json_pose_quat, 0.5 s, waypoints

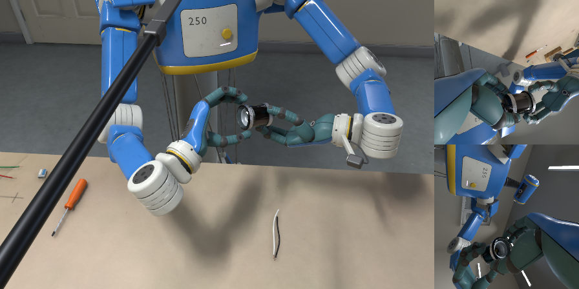R 532 -43 266, -15 97 -21, -78 2 63, 53, tips 16 13 125, 22 81 126, 4 80 125. L 527 10 251, -34 -80 49, 48 30 83, 38, tips 15 -19 124, 20 -72 125, 4 -73 125. Base. Camera 1058 -234 742, -69 19 -70, 27 96 0
{"right": {"position": [0.532, -0.043, 0.266], "rotation": [0.222, -0.381, 0.678, 0.588], "gripper": 0.053, "thumb": [0.016, 0.013, 0.125], "index": [0.022, 0.081, 0.126], "middle": [0.004, 0.080, 0.125]}, "left": {"position": [0.527, 0.010, 0.251], "rotation": [0.807, 0.504, -0.021, -0.308], "gripper": 0.038, "thumb": [0.015, -0.019, 0.124], "index": [0.020, -0.072, 0.125], "middle": [0.004, -0.073, 0.125]}, "base": [0.000, 0.000, 0.000]}

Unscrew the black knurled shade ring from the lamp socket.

{"right": {"position": [0.532, -0.043, 0.265], "rotation": [-0.149, 0.070, 0.777, 0.607], "gripper": 0.059, "thumb": [0.015, 0.010, 0.125], "index": [0.021, 0.083, 0.126], "middle": [0.004, 0.085, 0.126]}, "left": {"position": [0.527, 0.010, 0.254], "rotation": [0.772, 0.595, -0.181, -0.133], "gripper": 0.023, "thumb": [0.016, -0.048, 0.116], "index": [0.019, -0.053, 0.120], "middle": [0.005, -0.061, 0.122]}}
